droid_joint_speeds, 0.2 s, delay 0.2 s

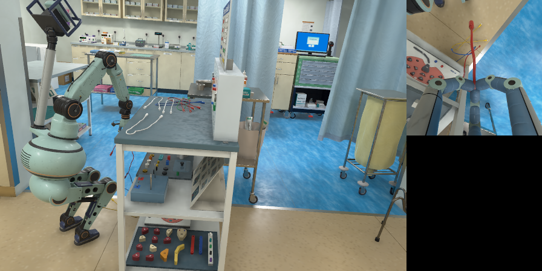R joints -7 26 119 0 21 -41, 417 63 558, 0 3 -100, 67 74 3, 2, tips 0 -8 132, 9 5 132, -7 5 132. Torso joints 11. Base. Camera -811 -1680 1336, 73 60 -33, 66 -75 7

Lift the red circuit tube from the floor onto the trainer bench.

[-0.04, -0.26, -0.04, 0.11, 0.32, -0.14, 1.00, 0.000, 0.000, 0.000, 0.000, 0.000, 0.000, 0.000, 0.000, 0.000, 0.000, 0.000, 0.000, 0.00]
